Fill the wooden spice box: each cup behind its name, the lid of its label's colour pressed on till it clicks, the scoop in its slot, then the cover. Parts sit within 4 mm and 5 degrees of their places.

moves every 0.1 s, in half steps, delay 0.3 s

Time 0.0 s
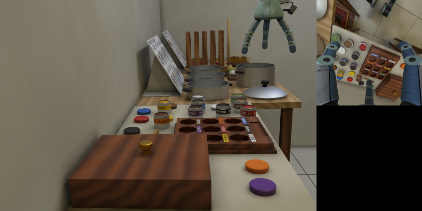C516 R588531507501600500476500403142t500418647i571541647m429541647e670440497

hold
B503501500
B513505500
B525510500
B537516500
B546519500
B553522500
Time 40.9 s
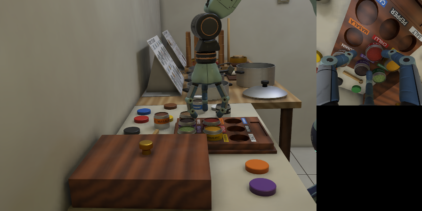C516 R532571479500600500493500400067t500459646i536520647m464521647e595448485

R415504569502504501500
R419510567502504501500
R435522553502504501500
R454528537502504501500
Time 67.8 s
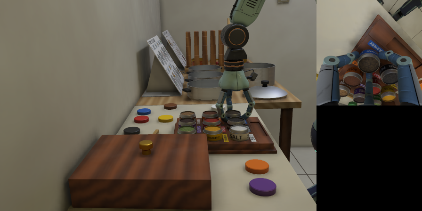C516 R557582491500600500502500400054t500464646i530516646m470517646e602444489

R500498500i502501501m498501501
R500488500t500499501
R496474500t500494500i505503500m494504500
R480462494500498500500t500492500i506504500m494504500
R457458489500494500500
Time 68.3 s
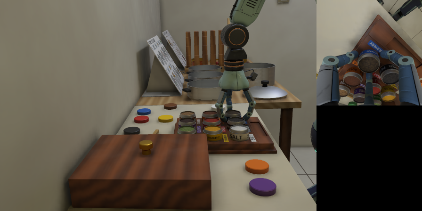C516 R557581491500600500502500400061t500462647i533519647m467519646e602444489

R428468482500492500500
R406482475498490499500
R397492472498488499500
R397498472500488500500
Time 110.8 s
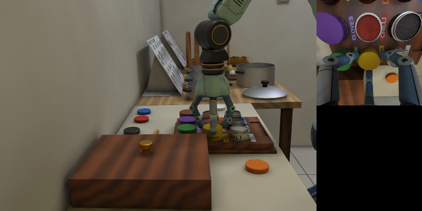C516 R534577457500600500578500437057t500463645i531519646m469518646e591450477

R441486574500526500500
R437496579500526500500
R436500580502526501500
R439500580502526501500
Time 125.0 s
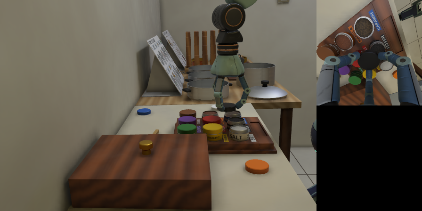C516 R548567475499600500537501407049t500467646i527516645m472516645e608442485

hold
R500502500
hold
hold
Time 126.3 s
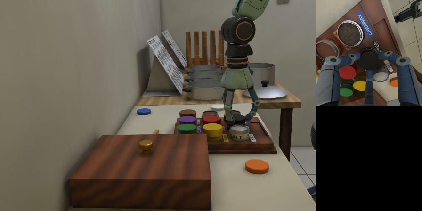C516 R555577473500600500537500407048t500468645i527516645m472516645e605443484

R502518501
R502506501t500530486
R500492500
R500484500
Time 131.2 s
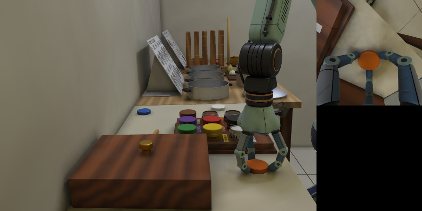C516 R554590421500600500502500400052t500465646i529517646m471517646e589456458

R501486503t500525490i470482484m530484484
R500466504t500524491i471482485m529484485
R497442515t500523491i472483485m528484485
R495428530500502500500t500522492i473484486m527485486
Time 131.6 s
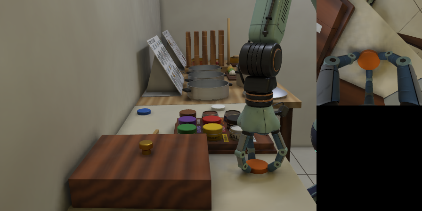C516 R554590421500600500502500400048t500466645i527516645m473515645e589456458

R490428553m526485486
R485436571501502498500m526485487
R480450587501504498500
R479466596
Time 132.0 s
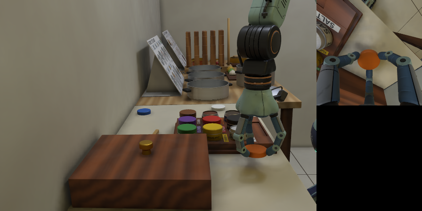C516 R554579425499600500502500400048t500466645i528516645m474515645e596450464

R478480600500504500500
R477488602
R477494602503504499500
R479500603t500521492i474484487
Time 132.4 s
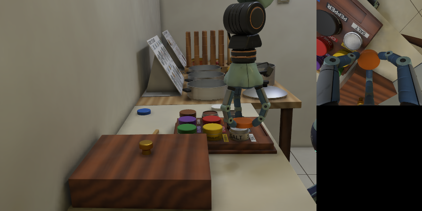C516 R550568440500600499500499400048t500466645i528516645m473515645e603444475

R479502603502504501500
R478504605502504501500
R478506600
R480508594503504499500
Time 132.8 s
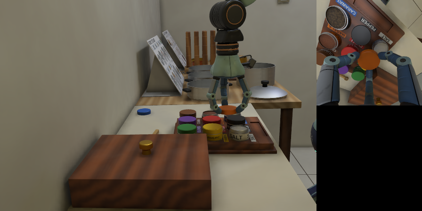C516 R545566462500600499497499400048t500466645i528516645m473515645e606443482

R483514575
R487518553
R494516527
R497512508
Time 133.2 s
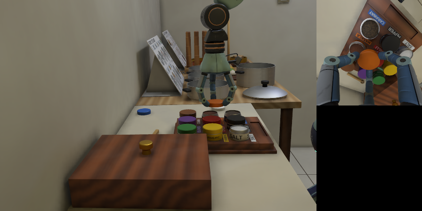C516 R540567486500600498494499400048t500466645i528516645m474515645e604444487

hold
R500502500502500501500
hold
hold
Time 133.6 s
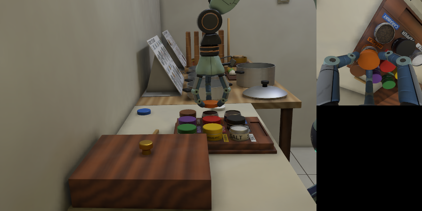C516 R539570494501600499494499400048t500466645i528516645m474515645e600445489

R499512497t500526490i469481483m530483483
R498524496t500531486i463478476m536479476
R497528498500502500500t500532485i462478475m537479475
R498526499
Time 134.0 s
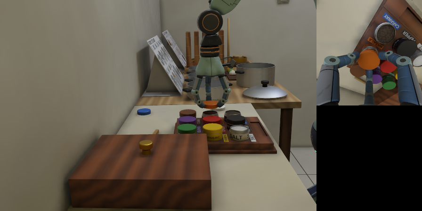C516 R539570494500600500494500400048t500466645i528516645m474515645e600445489

R500522500
R500522500
R500522500
R502526501
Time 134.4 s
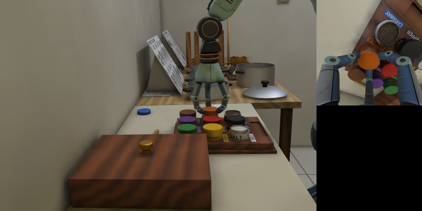C516 R538576493500600500493500400048t500467645i527516645m474515645e596447489

R502524501
R500520500
R500508500
R500494500
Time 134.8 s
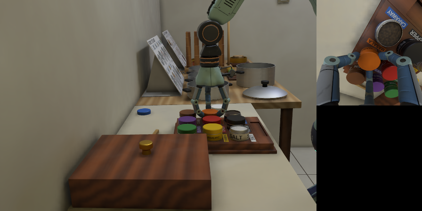C516 R538578493500600500493500400048t500467645i528517645m474516645e594449490

R500486500
R502480501
R500484500
R500492500
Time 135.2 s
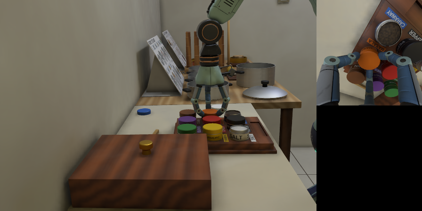C516 R538577493500600500493500400048t500467645i527516645m474516645e595448490

hold
hold
hold
R500510500t500529488i465480479m534479479
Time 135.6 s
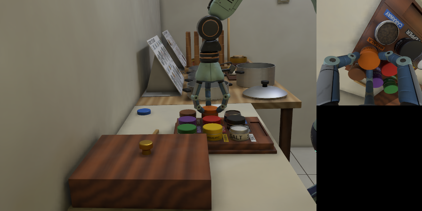C516 R538575493500600500493500400047t500467645i527516645m474516645e597447489

R500518500t500521492i473484487m526484487
R500516500t500507498i490494497m509494497
Rt500499500i501500500m500501500
R500502500t500497500i502501500m498502500
Ri502501500
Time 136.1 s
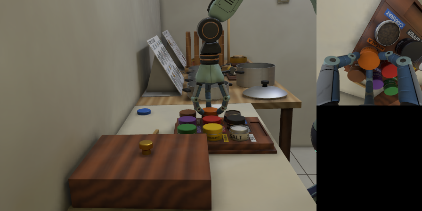C516 R538577493500600500493500400048t500467645i527516645m474516645e596448489

hold
hold
hold
R498486503t500496500i505503500m494503500
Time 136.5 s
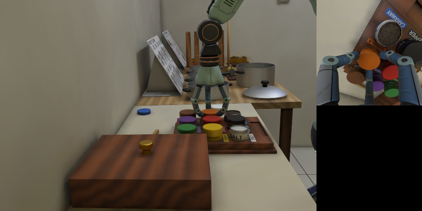C516 R538578493500600500493500400055t500463645i530518646m471518646e595448490

R492470509500498500500t500495501i506503501m493503501
R477464525500496500500t500495501m493503501
R457466544500494500500
R439478561500492500500i502501500
R428490570500490500500
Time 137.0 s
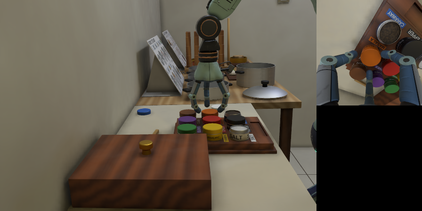C516 R537574494500600500494500400063t500460645i534520646m467520646e597447490

R425496575500490500500
R426500574502490501500
R425502575502490501500
R426502574502490501500
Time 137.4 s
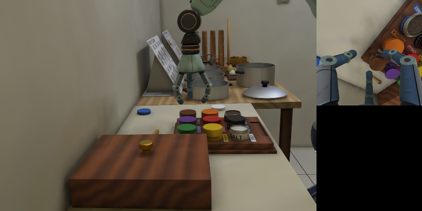C516 R523569508500600499501499400069t500458646i537522647m463521647e592451494

R426504574502490501500
R426506574502492501500
R425510575502492501500
R426514574502490501500
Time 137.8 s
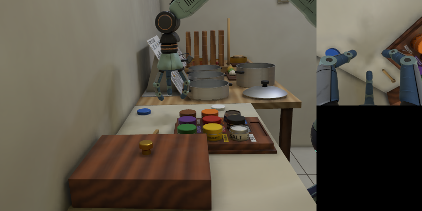C516 R507569525501600499508499400069t500458646i537522647m463521647e580461501

R428524570501490503500
R434532565501492503500
R454542546501494503500
R474546526
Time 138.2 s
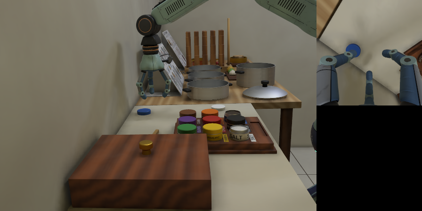C516 R491572541501600500515499401069t500458646i537522647m463521647e569477509

R488534511502498501500
R496518502
R498508499
hold
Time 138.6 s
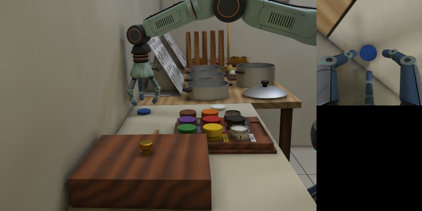C516 R483580549500600499519499402069t500458646i537522647m463521647e561496516

hold
hold
R500510500
R500522500
R498532499
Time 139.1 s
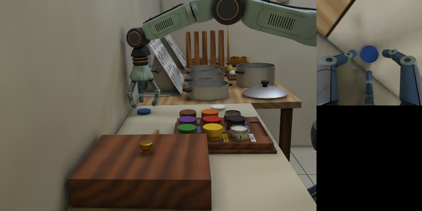C516 R483582550500600500520500402069t500458646i537522647m463521647e560498516

R498536499t500505500i495497500m505497500
R500528500t500503500i496497499m504498499
R500518500t500514497i482489495m518489495
R500508500t500504500i496498500m504498500
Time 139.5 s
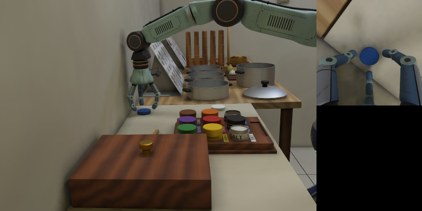C516 R482586549500600500520500402069t500458646i537522647m463521647e560500516

Rt500503501i498499501m498501501
Rt500510498i487493497m513493497
Rt500524491i472484486m530483485
Rt500532485i462478476m539478475
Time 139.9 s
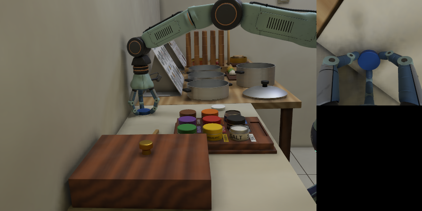C516 R482590549500600500520500402052t500465645i529517645m472516645e559502517

Rt500529487i466480480m534480479
R501500498t500525490i470482484m530482484
R502484497t500523491i472483486m528483485
R506464494t500522491i473483486m527484485
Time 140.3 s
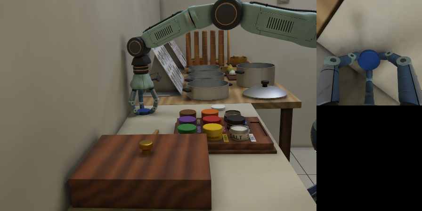C516 R482590549500600500520500402048t500467646i528516645m473516645e559502516

R519440486t500521492i473484487m527484486
R535426475500502500500i474484487m526484487
R555426459
R570440447500502500500
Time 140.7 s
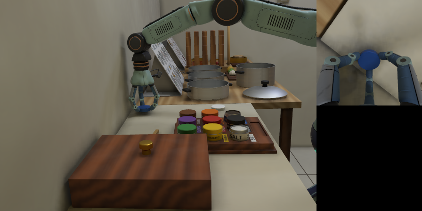C516 R483585548500600500520500402048t500467645i528516645m473516645e560499516

R578456438498504499500m526485487
R583468434
R587478432499502497500t500520492
R588486433m525485487
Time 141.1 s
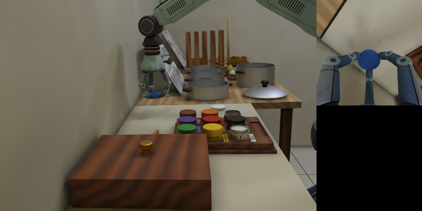C516 R496571539499600500518501402048t500467645i528516645m473516645e569476510

R587494432498502499500
R588498430498504499500
R588498430499504497500t500522492m526484487
R587498432
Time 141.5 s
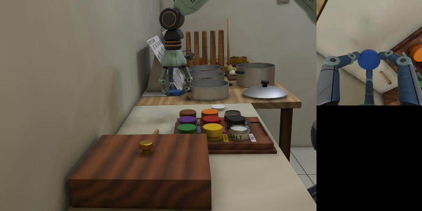C516 R515567525499600500516500401049t500467645i528516645m473516645e583458501

R587502432498502499500
R587502432498504499500
R586504434
R580506435499502497500
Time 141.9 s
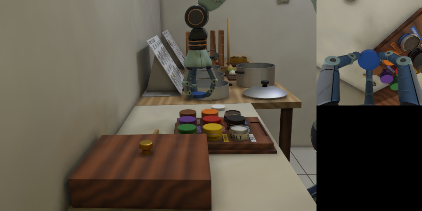C516 R534566509499600500514500401048t500467645i528516645m473516645e597448494

R565510447
R549514460498502499500
R527516480
R509514494
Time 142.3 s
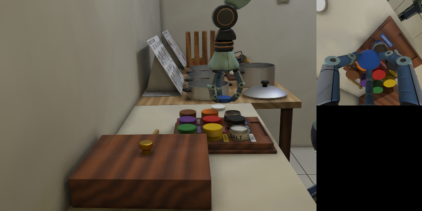C516 R552567495499600501512501401048t500467645i528516645m473516645e610441489

hold
hold
hold
R498512499t500525490i470481483m530482483
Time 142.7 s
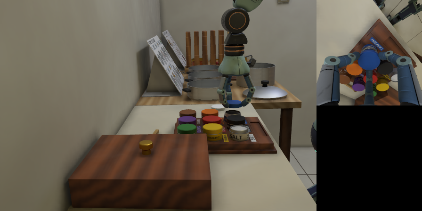C516 R557570491500600500511500401048t500467645i528516645m473516645e613440488

R497524498t500531486i464478477m536479476
R497528498t500532485i463478476m537478475
R499524497i463478475
R501522498
